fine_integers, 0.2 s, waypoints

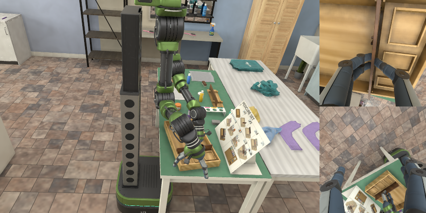R 208 -621 1075, 0 0 -100, -88 47 0, 126, tips 0 -75 146, 12 74 147, -12 74 147. L 305 -279 882, -1 10 -100, 20 -98 -10, 0, tips 0 9 144, 12 -7 146, -12 -7 146. Base. Camera 10 -1308 1866, 4 83 -56, 100 -1 7
20791,-62070,107538,-16205,26896,25,12610,0,-7487,14558,1151,7364,14674,-1151,7364,14674,30470,-27934,88246,-30269,-3002,78,0,0,922,14406,1152,-747,14574,-1151,-737,14577,0,0,0

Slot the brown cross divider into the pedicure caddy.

20780,-62061,107545,-16207,26899,13,12610,0,-7483,14560,1152,7360,14675,-1151,7360,14675,30460,-27926,87669,-30282,-3009,76,23,0,-1189,13395,1152,1544,13182,-1151,1642,13191,12,-2,3
